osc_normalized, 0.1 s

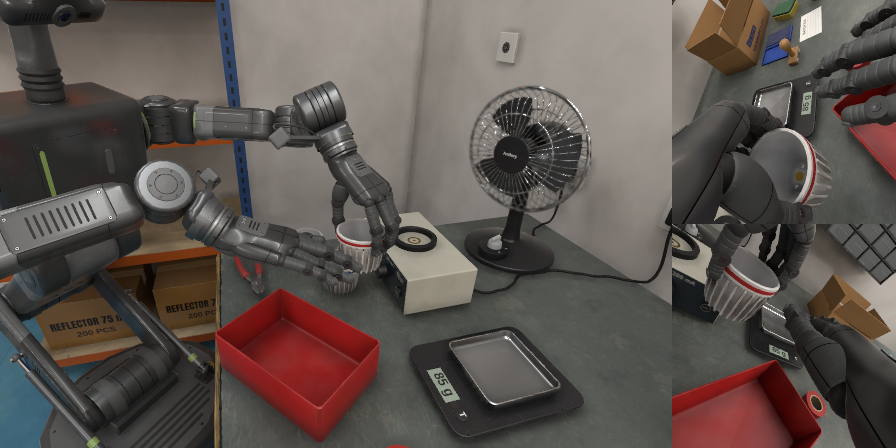R 605 -5 158, 23 14 -96, 85 46 27, 28, tips 55 104 74, 26 140 101, 4 153 102, -17 141 102, -40 122 85. L 648 128 191, 0 0 -100, -97 25 0, 72, tips 14 -5 124, 22 -91 126, 4 -94 125, -13 -90 122, -28 -89 109. Camera 889 -369 512, -44 77 -47, 87 50 1

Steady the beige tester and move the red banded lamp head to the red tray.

[-0.010, -0.141, 0.043, -0.007, 0.009, -0.065, 0.41, 0.000, 0.000, 0.000, 0.000, 0.000, 0.000, 0.000, 0.000, 0.000, 0.000, 0.000, 0.000, 0.000, 0.000, 0.000, -0.024, -0.116, -0.018, -0.005, -0.004, -0.035, -0.20, 0.000, 0.000, 0.000, 0.000, 0.000, 0.000, 0.000, 0.000, 0.000, 0.000, 0.000, 0.000, 0.000, 0.000, 0.000]
